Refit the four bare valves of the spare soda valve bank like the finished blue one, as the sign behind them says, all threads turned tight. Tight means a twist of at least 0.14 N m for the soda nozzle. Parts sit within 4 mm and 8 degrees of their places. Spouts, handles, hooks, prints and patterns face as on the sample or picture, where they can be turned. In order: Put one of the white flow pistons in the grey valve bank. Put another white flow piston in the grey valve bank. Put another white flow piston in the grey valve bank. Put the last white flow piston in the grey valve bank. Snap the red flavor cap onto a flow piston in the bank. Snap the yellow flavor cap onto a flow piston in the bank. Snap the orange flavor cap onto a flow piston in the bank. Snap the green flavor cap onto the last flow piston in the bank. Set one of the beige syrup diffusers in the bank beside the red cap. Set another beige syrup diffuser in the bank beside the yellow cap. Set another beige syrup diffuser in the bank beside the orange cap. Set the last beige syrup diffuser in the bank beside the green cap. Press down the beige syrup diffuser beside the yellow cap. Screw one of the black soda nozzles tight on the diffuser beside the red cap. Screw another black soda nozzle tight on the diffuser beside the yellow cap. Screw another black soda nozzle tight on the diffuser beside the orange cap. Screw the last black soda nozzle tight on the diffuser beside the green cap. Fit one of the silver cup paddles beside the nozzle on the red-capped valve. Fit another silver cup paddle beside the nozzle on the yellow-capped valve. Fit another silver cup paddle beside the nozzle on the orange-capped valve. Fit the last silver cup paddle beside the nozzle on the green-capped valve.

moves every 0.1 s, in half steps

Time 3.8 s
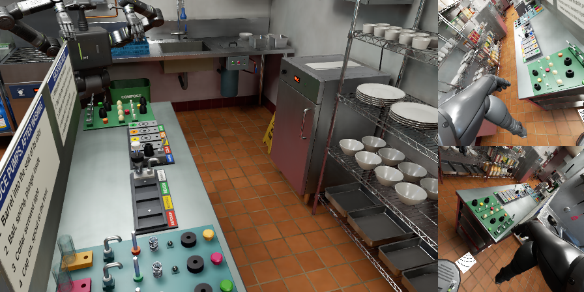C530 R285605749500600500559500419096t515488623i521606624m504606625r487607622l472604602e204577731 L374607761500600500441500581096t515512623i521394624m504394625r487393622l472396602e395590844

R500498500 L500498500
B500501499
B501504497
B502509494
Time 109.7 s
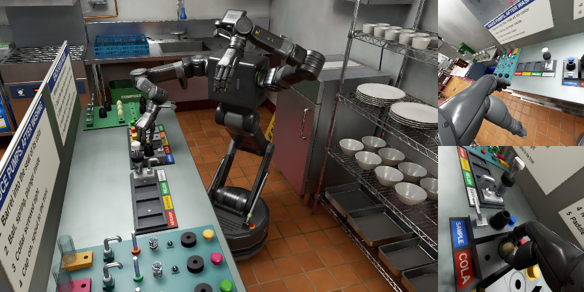C530 R422685581496600497449495414020t515530624i524566625m505565625r490543556l478542551e399641674 L508607558500600500551500586096t515512623i521394624m504394625r487393622l472396602e592590571

R500512504i498486496
R500520504t503528489
R500528504
R500528504
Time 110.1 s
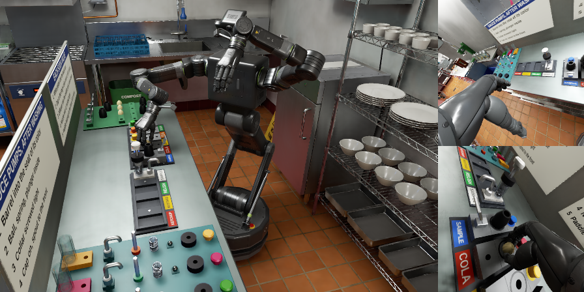C530 R422686581496600496450494414020t515531624i525566625m506565625r490543556l478542551e399642674 L508606558500600500551500586096t515512623i521394624m504394625r487393622l472396602e592590571

hold
hold
hold
R499512502
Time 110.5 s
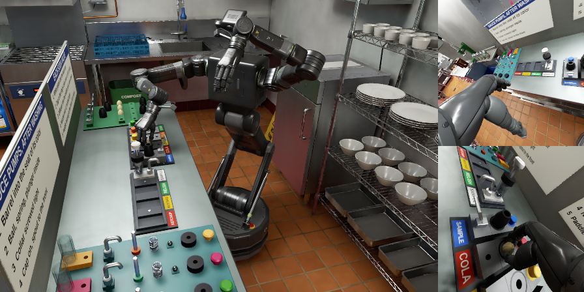C530 R422686581496600496449495414020t515531624i525566625m506566625r490543556l478542551e399642674 L508607558500600500551500586096t515512623i521394624m504394625r487393622l472396602e592590571

R499500502t502521492i498489496m500489496
R499498502t501507498i499496499m500496499
Rt500499500i500501500m500501500
Ri500502500
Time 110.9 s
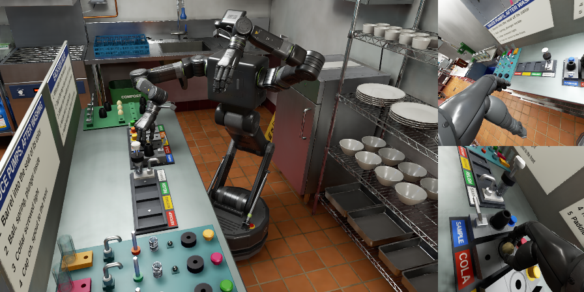C530 R422686581496600498450496414023t515529624i525567625m506566625r490543556l478542551e399642674 L507607558500600500551500586096t515512623i521394624m504394625r487393622l472396602e592590571

Rt500499500i500502500m500502500
Rt500499500i500502500m500502500
Rt500497500i500503500m500503500
hold
R501494503t499497500i500501500m499500500
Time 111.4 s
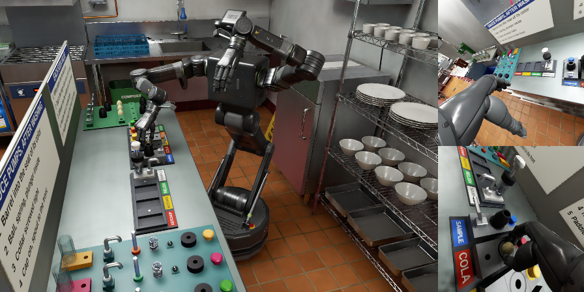C530 R422686581496600498449496414029t515527624i525571625m506570625r490543556l478542551e399642674 L507607558500600500551500586096t515512623i521394624m504394625r487393622l472396602e592590571

R501472503m500499500
R499452497500500500500t500498500i500499500r500499502l500499501e498476495
R485460480502500496500i499499500r500497503l500499504e501472483
R471484463506500492500r500498506l500499503e507488475
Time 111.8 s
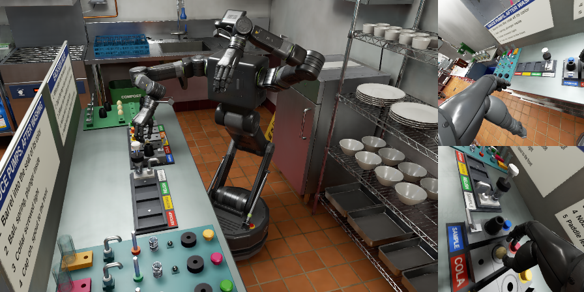C530 R420679580497600498449497414030t515524624i525570625m506569625r490541558l478541552e399638673 L507607558500600500551500586096t515512623i521394624m504394625r487393622l472396602e592590571

R477510470m500501500r500499504l501499505e506504481
R492524488r500500503
R501528503r500500502l500500503
R502530505r500500502l500500502
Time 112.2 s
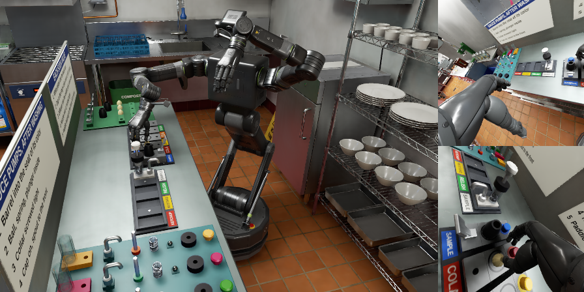C530 R417680575500600500449500414032t514523624i524570625m506570625r490540563l478540557e399638670 L508606558500600500551500586096t515512623i521394624m504394625r487393622l472396602e592590571

R501530503t502501501r500500502
Rr500500502
hold
Rt503500501l501499501
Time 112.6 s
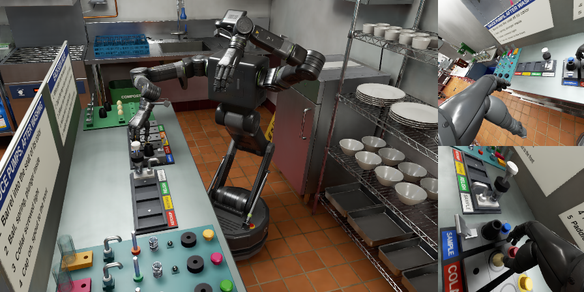C530 R417680575501600500449501414032t513523624i524570625m506570625r490540565l479539559e400638670 L508606559500600500551500586096t515512623i521394624m504394625r487393622l472396602e592590571

R498528504t504500501
R498510504
R498492504t505500501
R497480507
R494470519t501497500i500503500m500503500
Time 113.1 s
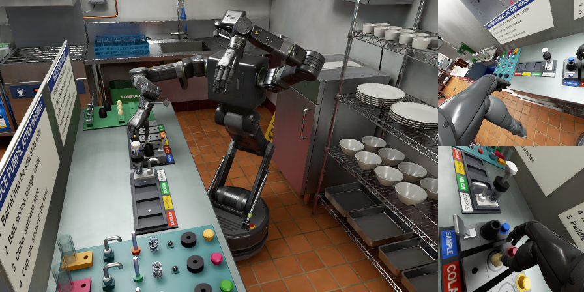C530 R417679576500600501449501414031t517524625i524570625m506570625r490540565l479539559e399638670 L507607558500600500551500586096t515512623i521394624m504394625r487393622l472396602e592590571

R484472541t498496500i500504500m500504500
R471480564r500500501
R461488581t498498500
R454492591e482490602
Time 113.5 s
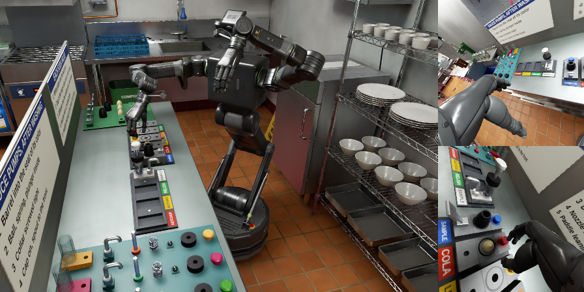C530 R411675587500600500449500414039t516520625i524574625m506574625r490540566l479539559e396636683 L508607558500600500551500586096t515512623i521394624m504394625r487393622l472396602e592590571

R452494597e488486609
R452494597e495488612
R452496597e504490607
R452496597e511488611
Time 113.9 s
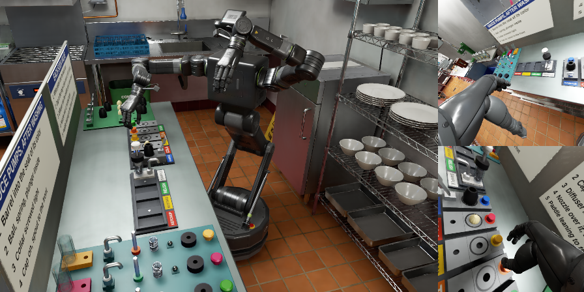C530 R402674605500600500449500414039t515520625i524574625m506574625r490540566l479539559e395634706 L507607558500600500551500586096t515512623i521394624m504394625r487393622l472396602e592590571

R453496597e519484608
R454498596
R452498597
R452500595
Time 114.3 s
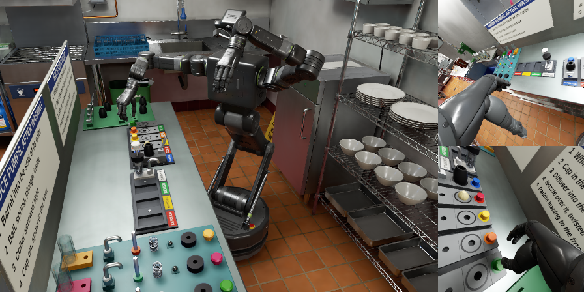C530 R390674628499600500449500414039t515520625i524574625m506574625r490540566l479539559e400630728 L507607558500600500551500586096t515512623i521394624m504394625r487393622l472396602e592590571

R452502597
R452502597
R452502595499500497500e549484575
R453504593
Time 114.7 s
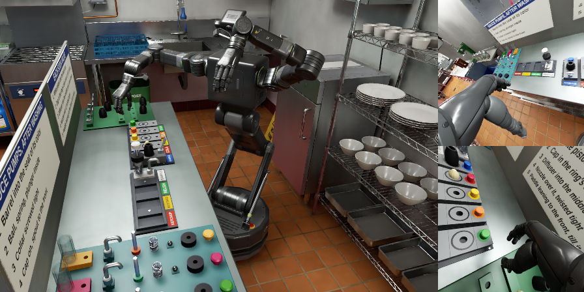C530 R380675648500600500449500414039t515520625i524574625m506574625r490540566l479539559e410626746 L507607558500600500551500586096t515512623i521394624m504394625r487393622l472396602e592590571

R451506594500500500500
R451510592
R457512586
R462516573
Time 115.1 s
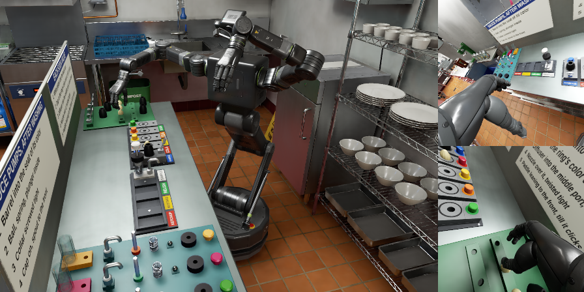C530 R369677668500600500449500414039t515520625i524574625m506574625r490540566l479539559e420623756 L507606559500600500551500586096t515512623i521394624m504394625r487393622l472396602e592590571

R474522552
R487526529e509506509
R495518511
hold
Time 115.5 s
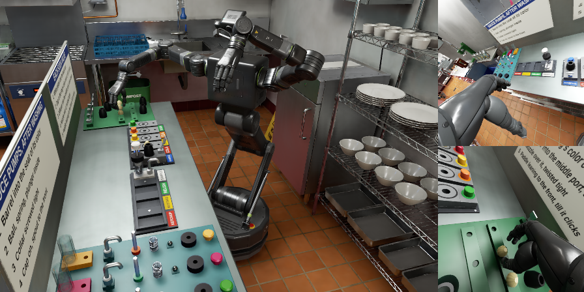C530 R366682676500600500449500414039t515520625i524574625m506574625r490540566l479539559e422623759 L507607559500600500551500586096t515512623i521394624m504394625r487393622l472396602e592590571

hold
hold
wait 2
R501498494
hold
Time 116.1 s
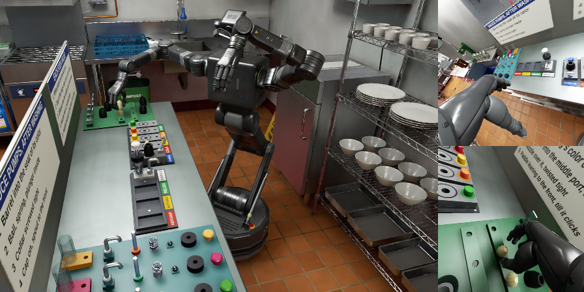C530 R366682676500600500449500414039t515520625i524574625m506574625r490540566l479539559e422623759 L507606558500600500551500586096t515512623i521394624m504394625r487393622l472396602e592590571

hold
hold
R503518499
R503536499
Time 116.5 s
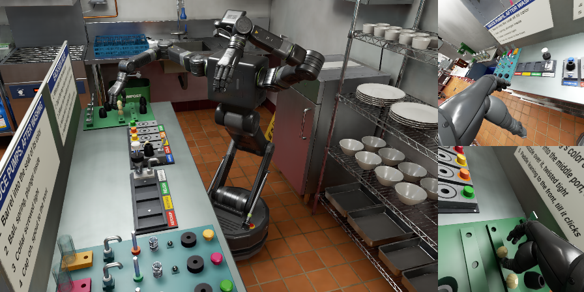C530 R366683675500600500449500414039t515520625i524574625m506574625r490540566l479539559e422623759 L507606558500600500551500586096t515512623i521394624m504394625r487393622l472396602e592590571

R501540498
R499530497
R501516498
hold
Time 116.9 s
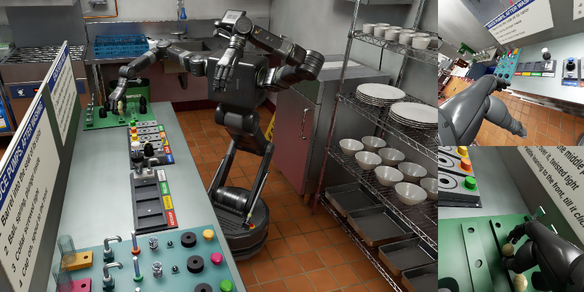C530 R365690675500600500449500414039t515520625i524574625m506574625r490540566l479539559e421623758 L507606558500600500551500586096t515512623i521394624m504394625r487393622l472396602e592590571

hold
Rt500504500i500497500m500498500
Rt500510500i500492500m500492500
Rt500513500i500488500m500489500
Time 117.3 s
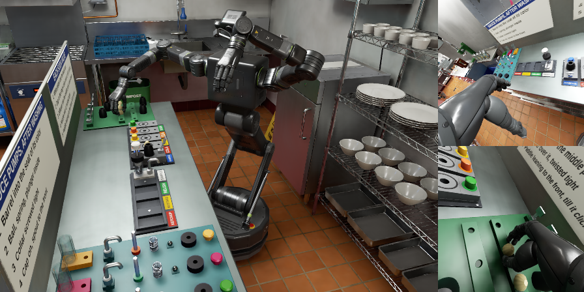C530 R366690675500600500449500414032t515524625i524571625m506571625r490540566l479539559e421623758 L507606558500600500551500586096t515512623i521394624m504394625r487393622l472396602e592590571

Rt500506500i500489500m500489500
Rt500500499i500494500m500501500
Rt501512496i499496498m500496498r500500499l500501499
Rt502525492i498493497m500492496r500500497l500500498
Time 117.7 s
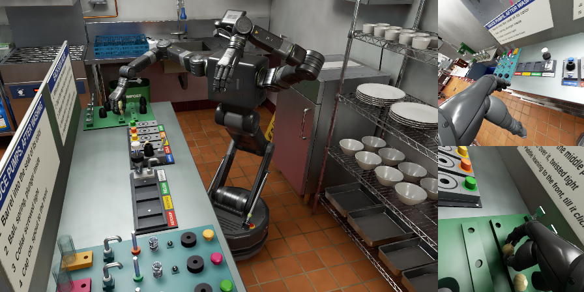C530 R366690675500600500449500414022t515528624i524564625m506566625r490540566l479539559e421623758 L507606558500600500551500586096t515512623i521394624m504394625r487393622l472396602e592590571

Rt504532488i498488495m500486494l501500497
R501496498i498486495r500500497l501500497
R501484498t503529489r500500497
R502470496m499485494r500500497l500500498
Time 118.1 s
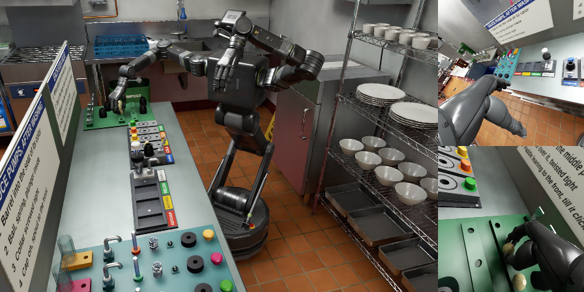C530 R365688675500600500449500414020t515530624i525564625m506566625r490540562l479539556e421623758 L507606558500600500551500586096t515512623i521394624m504394625r487393622l472396602e592590571

R509458484r500500497l500500498
R521452468
R538456445t504529489r500501497l500501498
R548462428
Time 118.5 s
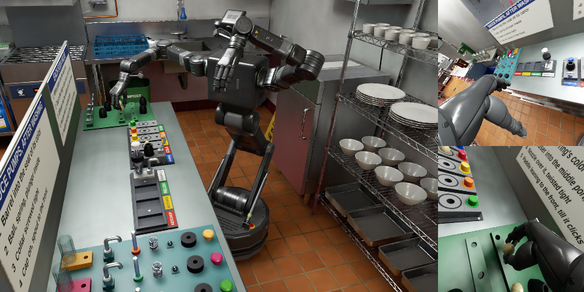C530 R369680670500600500449500414020t515530624i525564625m506566625r491540559l479540553e420622757 L507606559500600500551500586096t515512623i521394624m504394625r487393622l472396602e592590571

R556470416
R559474410r499501498l500501499
R559480410
R560484411
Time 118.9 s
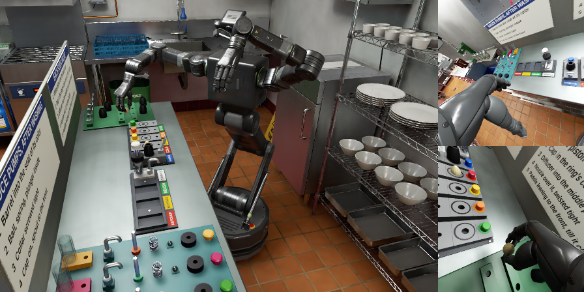C530 R383675649500600500449500414020t515530624i525565625m506566625r490541556l478541552e413624749 L507607558500600500551500586096t515512623i521394624m504394625r487393622l472396602e592590571

R561486409r500502499l500501499
R562486407
R562490407
R561492409e455520405
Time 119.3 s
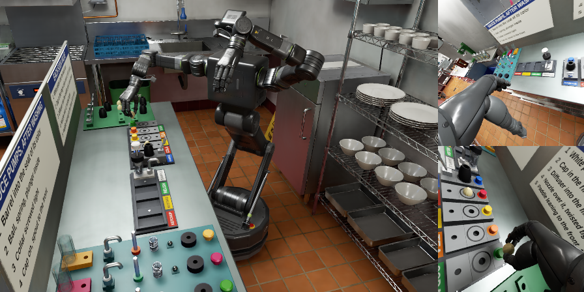C530 R395673630500600500449500414020t515530624i525565625m506566625r490543556l478542551e402629733 L507607558500600500551500586096t515512623i521394624m504394625r487393622l472396602e592590571

R560496411
R560498411
R563504410
R562508412
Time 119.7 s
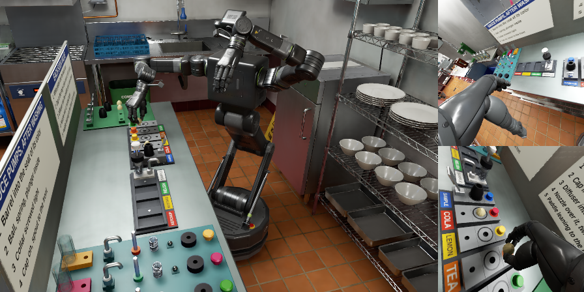C530 R408673611500600500449500414020t515530624i525565625m506566625r490543556l478542551e395633711 L507607558500600500551500586096t515512623i521394624m504394625r487393622l472396602e592590571

R556516420
R548524434e500512414
R530530459
R515532482499500502500
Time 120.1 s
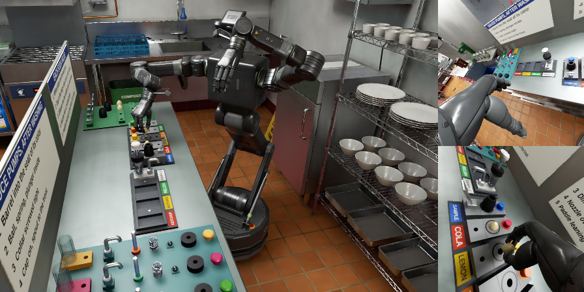C530 R416679599500600500449500414020t515530624i525565625m506566625r490543556l478542551e395636693 L507607558500600500551500586096t515512623i521394624m504394625r487393622l472396602e592590571

R506522496
hold
hold
hold
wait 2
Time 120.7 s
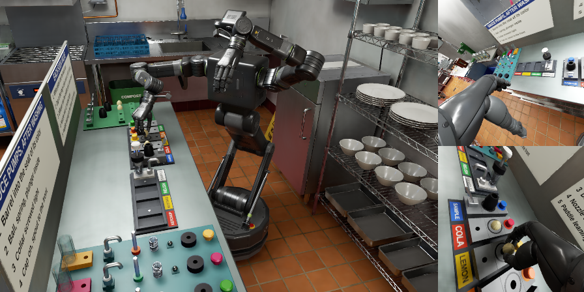C530 R416681599500600500449500414020t515530624i525565625m506566625r490543556l478542551e395638692 L507607558500600500551500586096t515512623i521394624m504394625r487393622l472396602e592590571

R500498504
hold
hold
hold
R504502502500500504500
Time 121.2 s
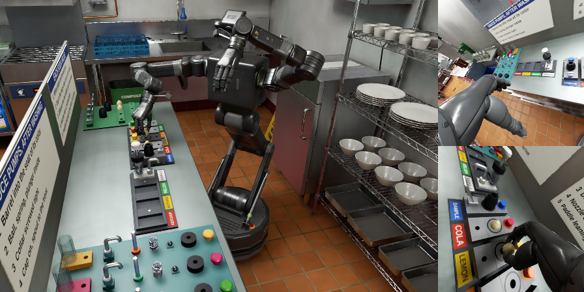C530 R416681599500600500449500414020t515530624i525565625m506566625r490543556l478542551e395638693 L507607558500600500551500586096t515512623i521394624m504394625r487393622l472396602e592590571

R505508502499500506500
R505514502
R504516502499500502500
R502518501
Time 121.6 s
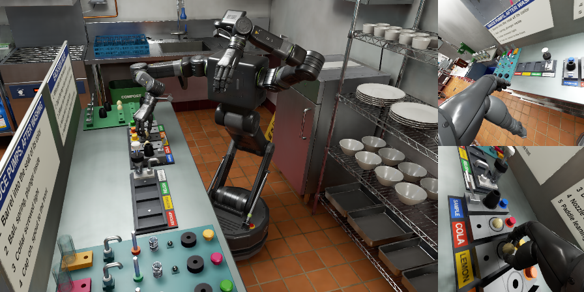C530 R416683599497600499449498414020t515530624i525565625m506566625r490543556l478542551e395639692 L507607558500600500551500586096t515512623i521394624m504394625r487393622l472396602e592590571

R501524503
R501530503
R498532504
R498526504
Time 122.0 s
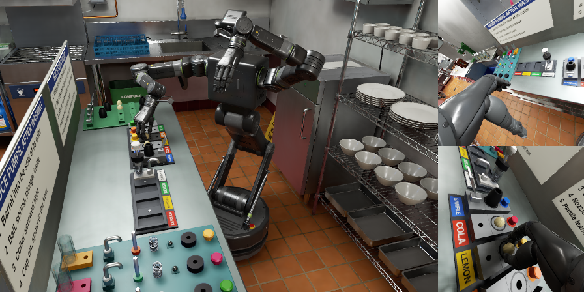C530 R417686599496600498450497414020t515530624i524564625m505566625r490543556l478542551e395640693 L508606558500600500551500586096t515512623i521394624m504394625r487393622l472396602e592590571

hold
hold
hold
R499512502
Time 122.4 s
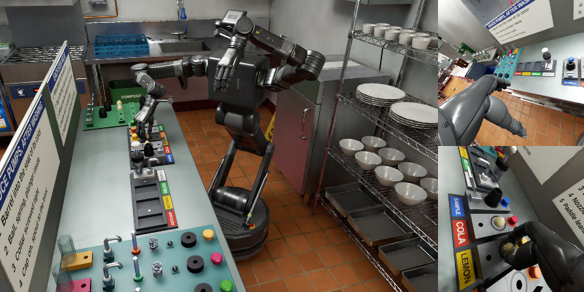C530 R417686599497600498450497414020t515530624i525565625m505566625r490543556l478542551e395640693 L508607558500600500551500586096t515512623i521394624m504394625r487393622l472396602e592590571

R499500502t502522492i498489497m500489496
R499498502t501508498i499496499m500496499
Rt500499500i500501500m500501500
Rt500499500i500501500
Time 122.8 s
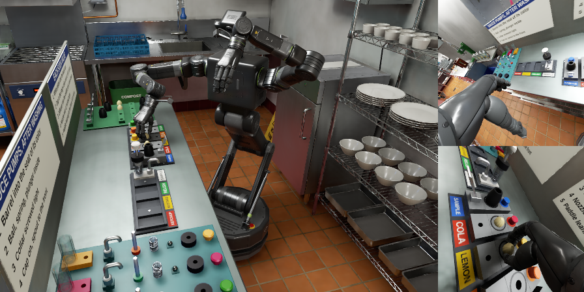C530 R417686599497600499450498414024t515528624i525566625m505568625r490543556l478542551e395640692 L507607558500600500551500586096t515512623i521394624m504394625r487393622l472396602e592590571

Rt500499500i500502500m500502500
Rt500498500i500502500m500502500
Rt500497500i500503500m500503500
hold
Rt499497500i500501500m500499500
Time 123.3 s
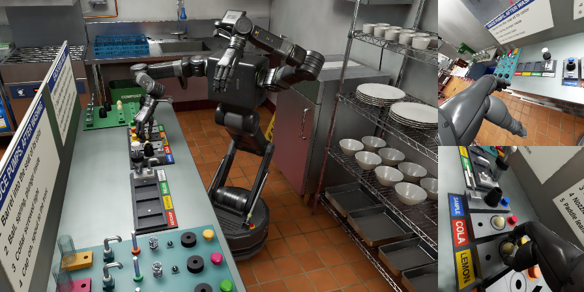C530 R416686599497600500449498414029t515526624i525570625m505571625r490543556l478542551e395640693 L507607558500600500551500586096t515512623i521394624m504394625r487393622l472396602e592590571

hold
R501494503
R501480503t500498500
R497466507t500496500i500502500m500502500r500499502l500499501
R486466526500498500500t500495500i499504500m500505500r500497503l501497503
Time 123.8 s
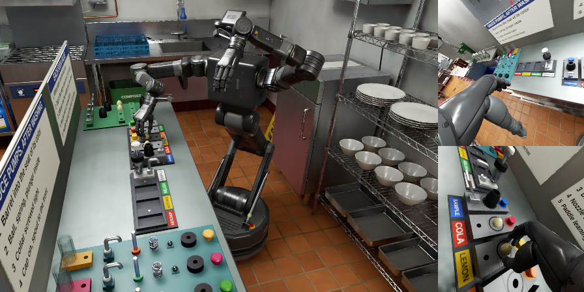C530 R416682600497600499449498414032t515523624i525570625m505570625r490543556l478542551e395639693 L507607558500600500551500586096t515512623i521394624m504394625r487393622l472396602e592590571

R472472551500496500500r500499505l500499504
R458476573500494500500m501503500r500499504l500499503
R450480585l500501504
R447486592501496498500r500500502l501499504
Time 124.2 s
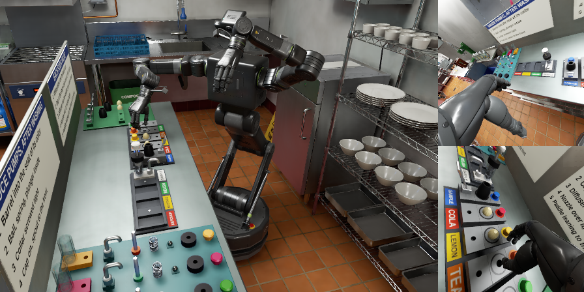C530 R408678614497600500452498412039t514519624i524574625m506574625r490541561l478540556e396635711 L507607558500600500551500586096t515512623i521394624m504394625r487393622l472396602e592590571

R447488592501496498500r500500502l501499504
R447490592501496498500r500500502
R447490592501496498500r500500502
R446492590501494498500r500500502
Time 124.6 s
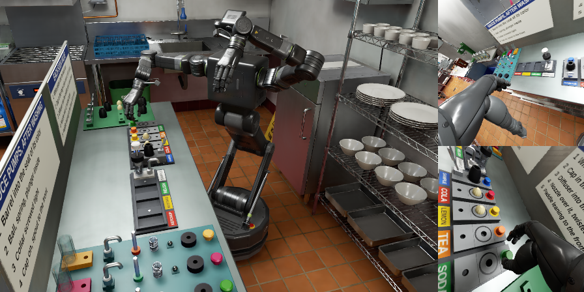C530 R396676633498600500455499411040t514519624i524574625m506574625r490541564l479539559e403629734 L507607558500600500551500586096t515512623i521394624m504394625r487393622l472396602e592590571

R445494591r500500502
R445496591500496500500e554478580
R446496590500496500500e553486568
R446496590498494499500
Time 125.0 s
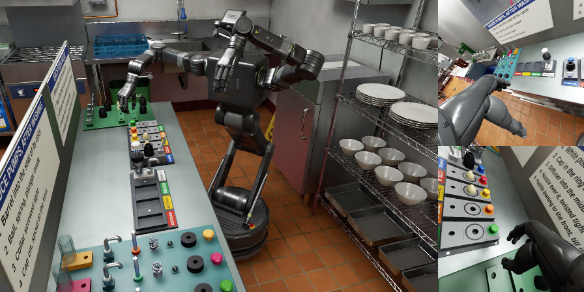C530 R385675652498600500458499409040t514519624i524574625m506574625r490541566l479539560e414625751 L507606558500600500551500586096t515512623i521394624m504394625r487393622l472396602e592590571

R446498590501494498500
R446500590
R446502590501496498500
R446504590500494500500
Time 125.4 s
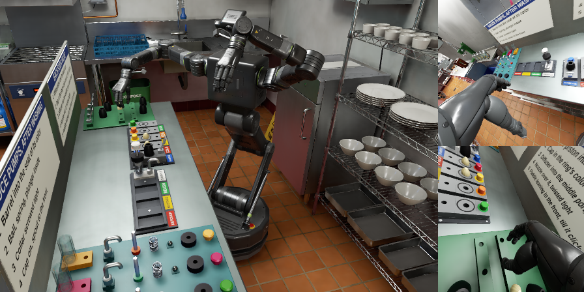C530 R373676672500600499460499408040t514519624i524574625m506574625r490541566l479539560e423622760 L507606558500600500551500586096t515512623i521394624m504394625r487393622l472396602e592590571

R447504588500494500500
R452510581e518512515
R458514569502496501500e509516509
R472522547502496501500
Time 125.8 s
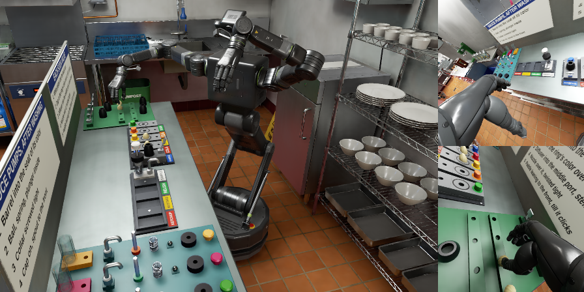C530 R362678689500600499463499407040t514519624i524574625m506574625r490541566l479539560e427624763 L507606559500600500551500586096t515512623i521394624m504394625r487393622l472396602e592590571

R484524526502496501500
R494518508
hold
R501498498500500500500
